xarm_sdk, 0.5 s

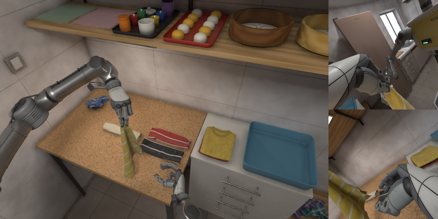R 563 -131 990, 17 95 -25, 98 -17 0, 32, tips 15 27 134, 26 75 135, 7 75 135, -11 44 71. L 602 36 1204, -33 -29 -90, 46 78 -42, 0, tips 17 -43 136, 26 -51 135, 9 -53 136, -11 -47 60. Base. Camera 176 -370 1806, 64 33 -69, 41 -91 -5
right.set_servo_cartesian([562.7, -131.4, 990.4, 179.7, -75.7, 80.3])
right.set_gripper_position(259)
right.move_thumb(14.7, 26.9, 134.1)
right.move_index(25.9, 74.8, 135.3)
right.move_middle(6.9, 74.6, 135.1)
right.move_ring(-10.6, 43.7, 71.0)
left.set_servo_cartesian([602.2, 36.4, 1203.8, -155.0, -7.0, 146.4])
left.set_gripper_position(0)
left.move_thumb(17.1, -42.9, 136.0)
left.move_index(26.5, -51.3, 134.8)
left.move_middle(8.5, -52.7, 136.0)
left.move_ring(-10.8, -47.0, 60.2)
base.move(0.0, 0.0, 0.0)

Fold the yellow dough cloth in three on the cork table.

right.set_servo_cartesian([562.9, -131.6, 990.2, 179.7, -75.7, 80.3])
right.set_gripper_position(260)
right.move_thumb(14.8, 27.5, 134.0)
right.move_index(25.9, 74.3, 135.3)
right.move_middle(7.1, 74.2, 135.3)
right.move_ring(-10.6, 43.1, 71.0)
left.set_servo_cartesian([596.4, 33.5, 1207.5, -151.0, -10.1, 143.8])
left.move_thumb(20.1, -65.7, 127.7)
left.move_index(22.9, -42.4, 131.2)
left.move_middle(5.4, -43.5, 130.4)
left.move_ring(-10.8, -47.1, 60.2)
base.move(-0.1, 0.0, 0.0)
